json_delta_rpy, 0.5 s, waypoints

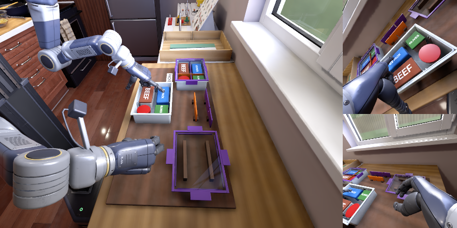R 440 -191 146, 0 71 -71, 100 0 0, 20, tips 15 29 125, 23 64 125, 6 64 125, -10 40 66, -22 39 60. L 359 152 63, -18 14 -97, -98 -2 17, 96, tips 11 18 120, 27 -145 95, 6 -43 74, -10 -40 66, -22 -39 60. Base. Camera 529 -445 513, -4 70 -71, 100 3 -3

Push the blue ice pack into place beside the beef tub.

{"right": {"position": {"x": -0.5, "y": -0.1, "z": 0.3}, "thumb": {"thumb_x": -0.3, "thumb_y": 0.1, "thumb_z": -0.5}, "index": {"index_x": 0.1, "index_y": 0.4, "index_z": 0.1}, "middle": {"middle_x": 0.0, "middle_y": 0.2, "middle_z": 0.1}, "ring": {"ring_x": 0.0, "ring_y": 0.0, "ring_z": 0.3}, "little": {"little_x": 0.1, "little_y": 0.0, "little_z": 0.1}}, "left": {"position": {"x": -1.3, "y": 0.2, "z": -4.3}, "rotation": {"roll": -0.1, "pitch": 1.2, "yaw": 0.0}, "thumb": {"thumb_x": 0.0, "thumb_y": 0.2, "thumb_z": -0.1}, "index": {"index_x": 0.0, "index_y": -0.6, "index_z": -1.1}, "middle": {"middle_x": 0.0, "middle_y": 0.1, "middle_z": -0.3}, "ring": {"ring_x": 0.0, "ring_y": 0.0, "ring_z": -0.8}, "little": {"little_x": 0.2, "little_y": -0.1, "little_z": 0.0}}, "base": {"forward": 0.1, "left": 0.0, "turn_left": 0.0}}
